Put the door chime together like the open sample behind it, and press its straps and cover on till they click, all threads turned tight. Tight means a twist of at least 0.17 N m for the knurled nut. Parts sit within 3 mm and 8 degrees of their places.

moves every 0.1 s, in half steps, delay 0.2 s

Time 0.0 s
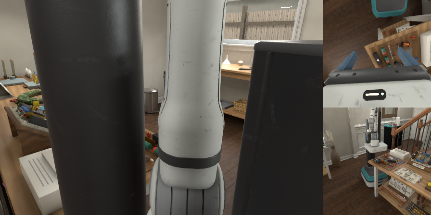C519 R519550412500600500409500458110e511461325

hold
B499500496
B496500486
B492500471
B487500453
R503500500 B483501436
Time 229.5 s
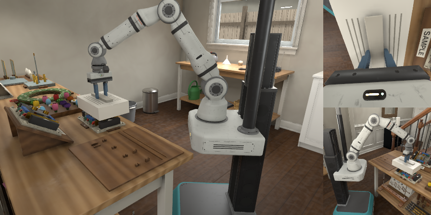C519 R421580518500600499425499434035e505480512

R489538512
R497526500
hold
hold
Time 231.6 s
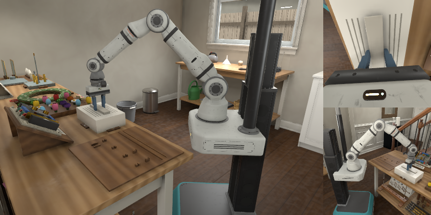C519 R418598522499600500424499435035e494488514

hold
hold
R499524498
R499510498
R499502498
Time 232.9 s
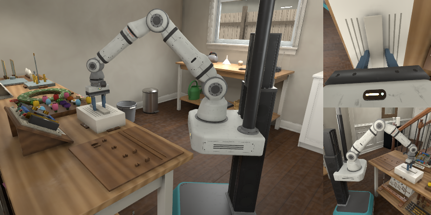C519 R418597522499600500424499435048e495487514

R502482499500500500540
R503462500500500500540
R510436499500500500540
R520420499500500500535
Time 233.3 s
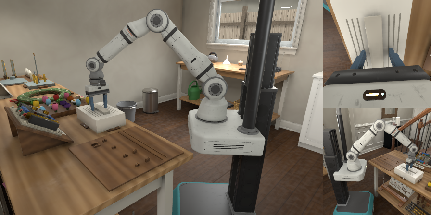C519 R418595522499600500424499435071e497486514

R549412495
R577418494
R600430493
R604444492
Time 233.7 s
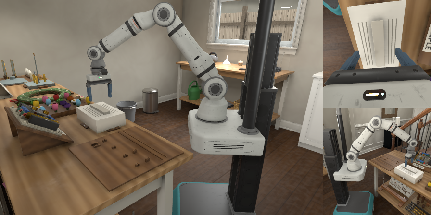C519 R425579521499600500424499435107e510476513

R584460493
R554476495
R524490497
R507498499
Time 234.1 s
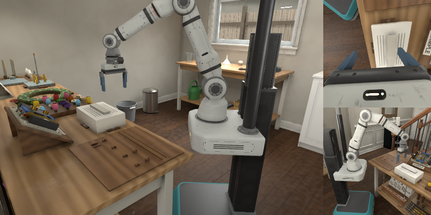C519 R443568520499600500424499435110e527467511

hold
hold
R500500500
hold
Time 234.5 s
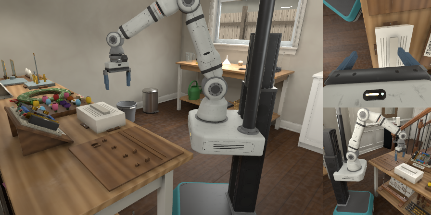C519 R445567520499600500424499435110e528467511

hold
hold
hold
hold
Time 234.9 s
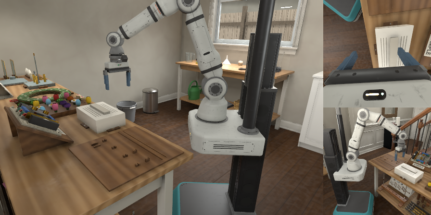C519 R445567520499600500424499435110e528467511

hold
hold
hold
hold
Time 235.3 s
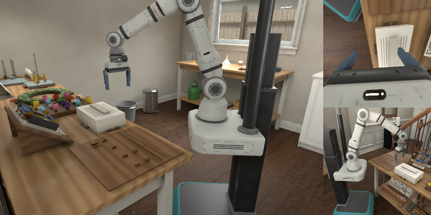C519 R445567520499600500424499435110e528467511

done
